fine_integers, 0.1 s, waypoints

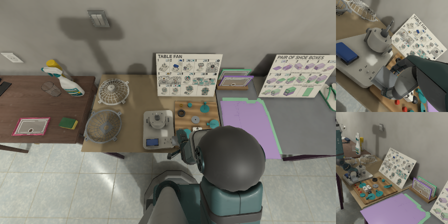R 5 421 95, -2 0 -100, -6 100 0, 47, tips 15 15 124, 22 77 125, 4 77 125. Base. Head 90 65. Camera -60 234 884, 0 42 -91, 100 0 0
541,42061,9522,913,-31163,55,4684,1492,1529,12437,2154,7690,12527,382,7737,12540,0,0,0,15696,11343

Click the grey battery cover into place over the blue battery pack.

596,42128,9442,767,-31164,10,3267,1784,4791,11625,2019,5630,12120,403,6586,12280,-2416,0,-2,15655,11340
